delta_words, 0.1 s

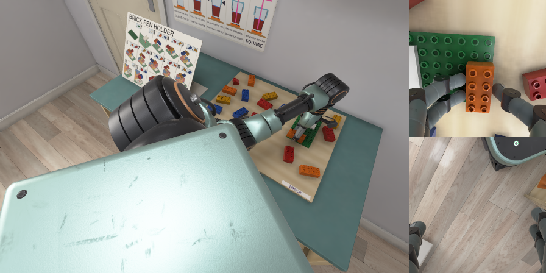R 295 844 -321, 0 100 0, 2 0 100, 126, tips 0 -75 146, 12 74 147, -12 74 147. L 366 614 434, 0 100 3, -60 3 -80, 31, tips 0 26 145, 12 -22 146, -12 -22 146. Base. Head 71 55. Camera 1451, 0 82 57, 100 0 0

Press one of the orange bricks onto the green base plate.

R right 0 tipaway 0i500500500m500500500 L left 1 up 14 near 1 open 3t500502500i500498500m500498500 B500500500
